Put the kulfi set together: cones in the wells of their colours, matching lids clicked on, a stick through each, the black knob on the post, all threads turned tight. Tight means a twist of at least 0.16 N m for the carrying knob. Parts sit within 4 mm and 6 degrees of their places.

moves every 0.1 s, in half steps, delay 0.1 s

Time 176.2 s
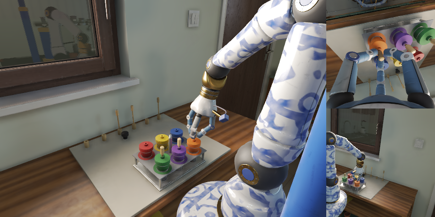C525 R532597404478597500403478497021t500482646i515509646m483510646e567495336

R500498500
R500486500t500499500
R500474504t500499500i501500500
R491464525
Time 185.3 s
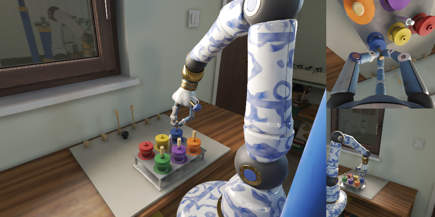C525 R517596422477597502404477515007t500489645i510506646m490506646e553495353

Rt500499500i501500500m499501500
Rt500498500i501501500m499501500
Rt500498500i501501500m499501500
Rt500496500i503502500m497501500
Ri503502499
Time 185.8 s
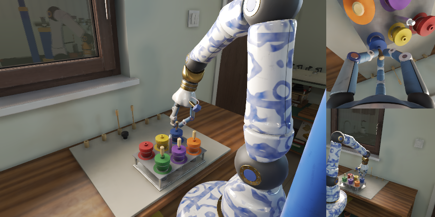C525 R517596422477597502404477515013t500485645i513507646m487508646e553495353

Ri504502500m497502500
Rt500498501
R500498500t500498501m498501500
R500486500t500498501m498501500
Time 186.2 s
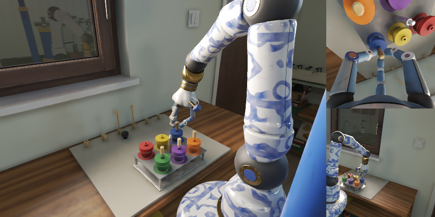C525 R517596422477597502404477515020t500482646i516509646m484509646e553495353

R497472501
R486456513t500499500i501501500
R471448527500502500500
R459460537500512500500t500499500
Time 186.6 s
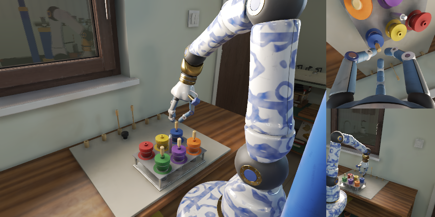C525 R514588425477597502404477516023t500481646i517510646m483510646e553495352

R451478544502522501500
R443490553502530501500
R435496560502534501500
R427498565504534502500
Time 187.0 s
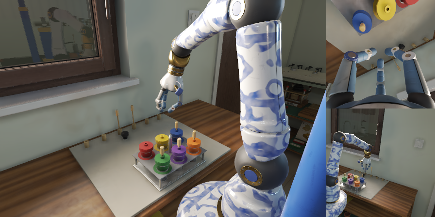C525 R502585436478597507409477535024t500480646i517510646m483510646e545498359

R423498569503532504500
R421500573503532504500e431534546
R421502573504534502500
R425500570505534503500
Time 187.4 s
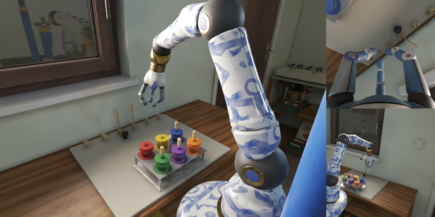C525 R485585451479597514420475555024t500480646i517510646m483510646e530505370

R429500566505534503500
R438502559504532502500
R446506548504526502500
R461516538504514502500
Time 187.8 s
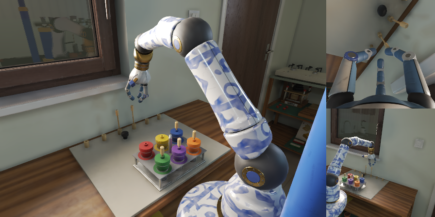C525 R471585464483596520435473571024t500480646i517510646m483510646e518515379

R474526527
R488526514
R498520504
R500510500
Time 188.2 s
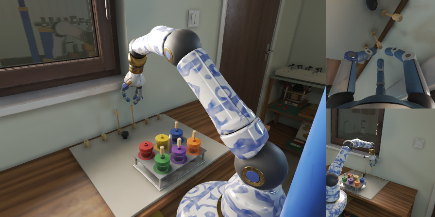C525 R468590467483596521436473572024t500480646i517510646m483510646e515519382

hold
hold
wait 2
R498508499
R496518498t500502500i499499500m502499500
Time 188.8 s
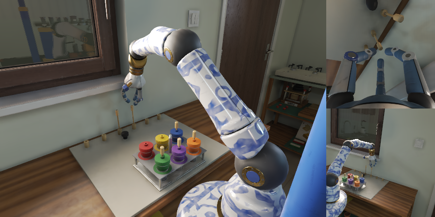C525 R468591468482596521436472572024t500480646i517510646m483510646e515520382

R496528498t500504500i497498500m504498500
R496534500t500504500
R498528499t500504500i496498500m504498500
R500516500t500504500i496498500m504498500
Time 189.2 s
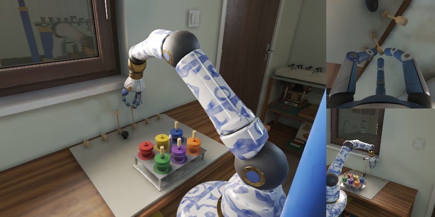C525 R467597467482596521436472572017t500484646i515509646m486508646e514521383

R500506500t500504500i496498500m504498500
R500502500t500504500i496498500m503498500
Rt500509495i488493493m512493493
Rt500518489i476486482m524486482
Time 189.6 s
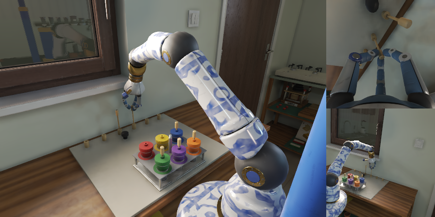C525 R467599467482596521436472572010t500488647i512507647m488507647e514521383

R500498500t500520487i474485479m526485479
R500488500t500518489i476486482m524486482
R500472500t500519488i474485479m526485479
R502448496t500521486i473484477m528484477
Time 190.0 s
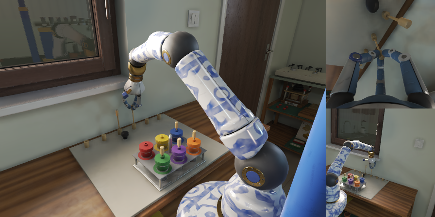C525 R467597467482596521436472572007t500489645i510506645m490506645e514520382

R507428492i472484477
R519422469m529484476
R532430447500498500500t500522486i472483476m530484475
R539446437498488499500t500522485i471483475m531484474e537450445
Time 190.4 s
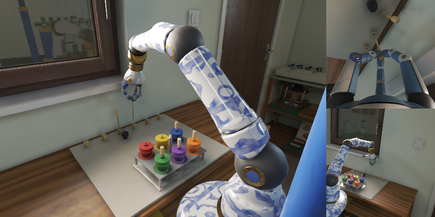C525 R469582463482596522436472572006t500490645i510506645m490505645e520512376

R537462441496478498500
R537474441497470498500
R543476435497466496500
R548476426497464496500
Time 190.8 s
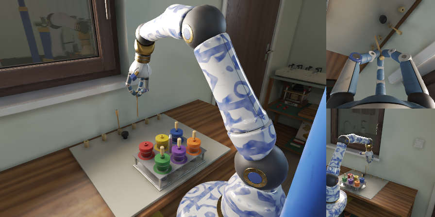C525 R478574449479596517425473560006t500490645i510506645m490506645e530503365

R550478418496464498500t500522485i470482474m531483473
R555480414496464498500
R555482414497464496500
R550484418496464495500
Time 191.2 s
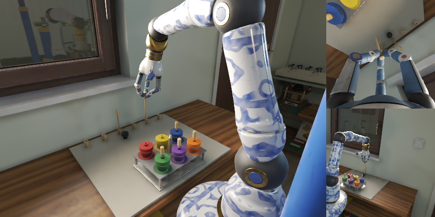C525 R489570432477597511411475538006t500490645i510506645m490506645e546496354

R546484425496466495500
R542486432496472498500
R539490437496480498500
R532500451496488498500
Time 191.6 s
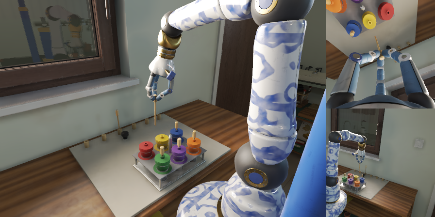C525 R498567416477597504405476518006t500490645i510506645m490506645e559495345

R521508466
R511514481m532484473
R504514493
R500510500
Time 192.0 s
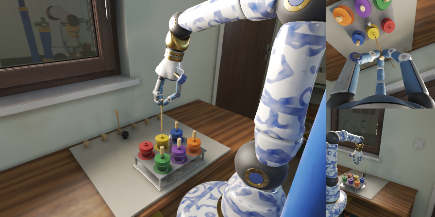C525 R502568409477597502404477515006t500490645i510506645m490506645e563495342

hold
hold
hold
hold
R500506504
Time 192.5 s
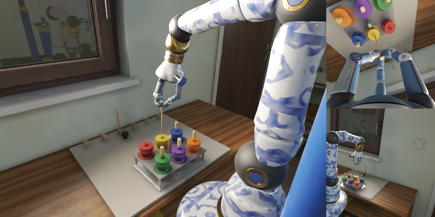C525 R502569409477597502404477515006t500490645i510506645m490506645e563495342

R501510507
R502510505
R502508501502500501500
R500510500
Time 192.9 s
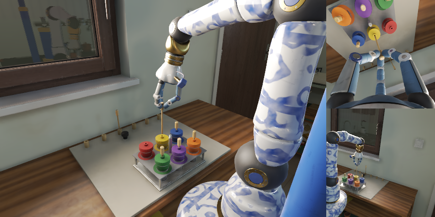C525 R502571410477597502404477515006t500490645i510506645m490506645e562495343

R500512500
R500512500
R500512500
R500508500
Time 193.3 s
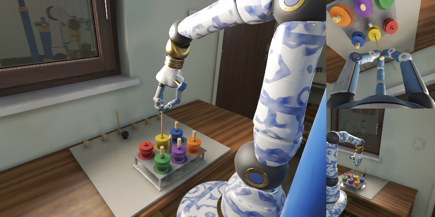C525 R502574410477597503404477515006t500490645i510506645m490506645e562495343

R500504500
hold
hold
R500508500
R500522500t500522486i469483473m533484472
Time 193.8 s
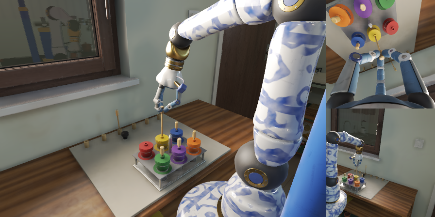C525 R502575410477597503404477515006t500490645i510506645m490506645e562494343

R500540500
R500556500
R500562500
R500562500
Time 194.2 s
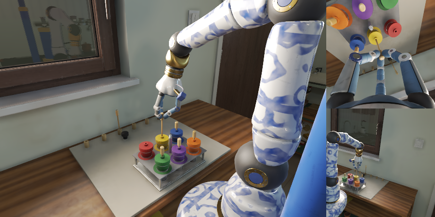C525 R502585410477597502404477515006t500490645i510506645m490506645e558495345

R500550500
R500540500
R500526500
R500516500t500516490i476487482m526488481
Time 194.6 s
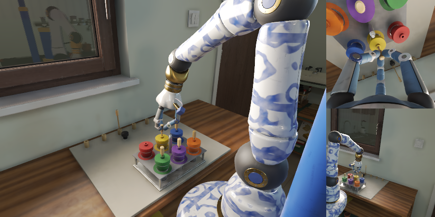C525 R502595410477597502404477515006t500490645i510506645m490506645e555495348

R500508500t500506497i491495495m510496495
R500504500t500499500i501500500m499500500
Rt500499500i501500500m499501500
Rt500498500i501500500m499501500
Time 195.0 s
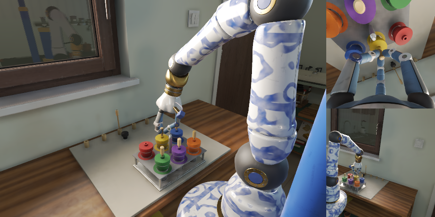C525 R502596410477597503404477515009t500488645i512507646m489507646e554495348

Rt500498500i501501500m499501500
Rt500496500i502502500m497501500
Ri503502499m497501499
Ri502501500m497501500
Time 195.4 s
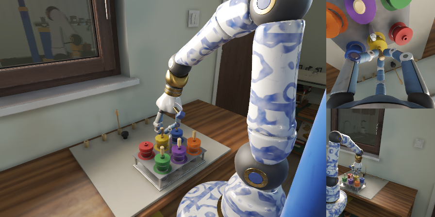C525 R502597410477597503404477515014t500485645i513508646m487508646e554495348

Rt500497501i502501501m498501501
R500498500t500497501i502501501m498501501
R500488500t500497501m498501501
R499474502t500498501
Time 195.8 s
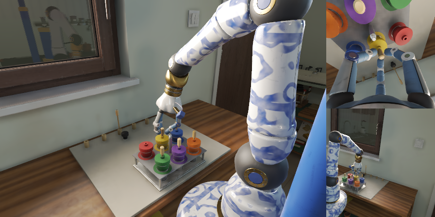C525 R502596410477597503404477515021t500482646i516510646m484509646e555495348

R486454513i501500500
R472444526500502500500
R459458537500512500500
R451478544500522500500
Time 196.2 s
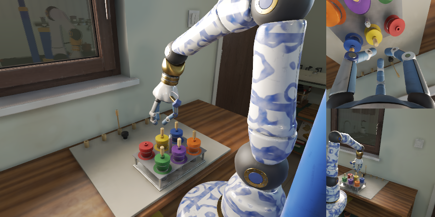C525 R497586415477597504404477518023t500480647i517510646m483510647e553495349

R441490549502528501500
R434494557504532502500
R427498565503534504500
R420500570503534504500e421528539
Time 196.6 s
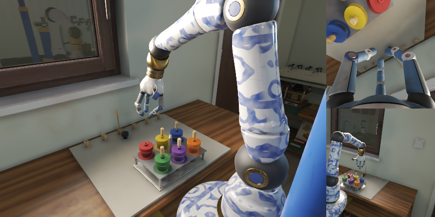C525 R483584427478597509411476539023t500480647i517510646m483510647e540498357

R417502571504534502500
R418500569504534502500
R423500569504534505500
R427502565504534505500
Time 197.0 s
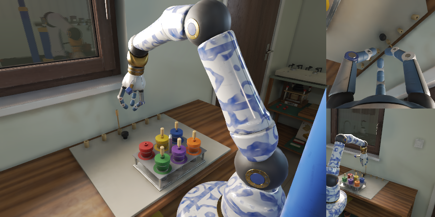C525 R466585442481597516424475560023t500480647i517510646m483510647e523507366

R437504556503532504500
R446506548504526502500
R461516538504514502500
R474526527
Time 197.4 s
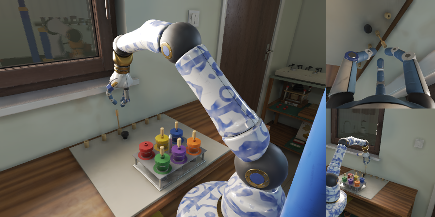C525 R454587453483596521436473572023t500480647i517510646m483510647e511517373

R488524514
R496518503
R500510500
hold
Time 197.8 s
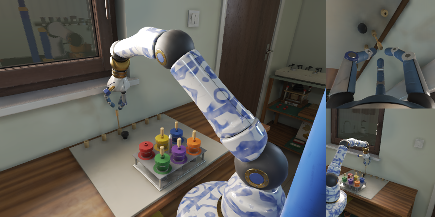C525 R452591455482596521436472572023t500480647i517510646m483510647e510520375

hold
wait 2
R498508499
R496518498t500503500i498499500m503499500
R494528499t500505500i496498500m505498500
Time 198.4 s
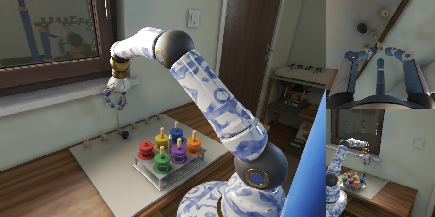C525 R452592455482596521436472572023t500480647i517510646m483510647e510520375

R494532499t500505500
R498528499t500505500i496498500m505497500
R500518500t500504500i496498500m504497500
Rt500501500i498499500m501499500
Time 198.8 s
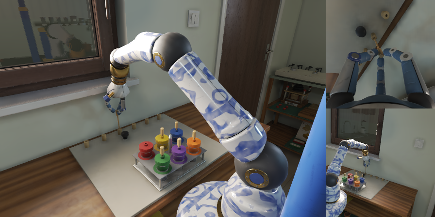C525 R451598454482596521436472572012t500486647i513508647m488507647e508521376

R500502500t500510495i487492493m513492492
Rt500518489i477486483m524486482
Rt500520487i475485480m526485480
R500498500t500518489i477487483m523487483
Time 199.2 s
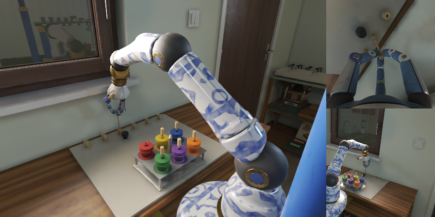C525 R451599454482596521436472572007t500489646i511507646m490505646e508521376

R500488500t500518489i477486482m524487482
R500472500t500519488i475485480m526486480
R502448496t500520488i475484480
R508428490m526485479
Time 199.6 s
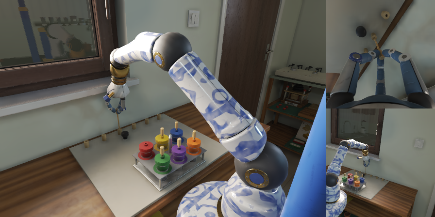C525 R451595454482596521436472572006t500489645i510507646m490506646e509520375

R522422469i474484479
R534428448500498500500
R538446439498488499500e541450450
R539462442496478498500
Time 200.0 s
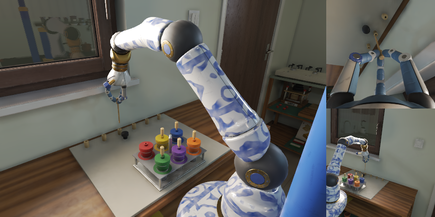C525 R456579446481596521435472571006t500489645i510507645m490505645e517510366

R540474440497470496500
R545476436497466496500
R548478426496464498500
R552478419496464498500
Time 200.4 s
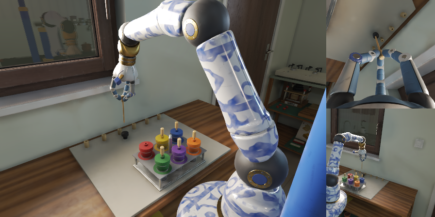C525 R465573433479596516421474555006t500489645i510507645m490505645e531501358

R556478415497466496500t500520487i475483479m527486479
R556480415497466496500
R553484420496464495500
R550486427496464495500
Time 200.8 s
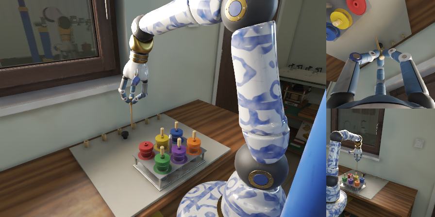C525 R477569415477597509409475533006t500489645i511506645m491505645e548496349

R544486433497470496500i474483479
R538488439496480498500t500521487i474483478
R532498451496490498500
R521510466
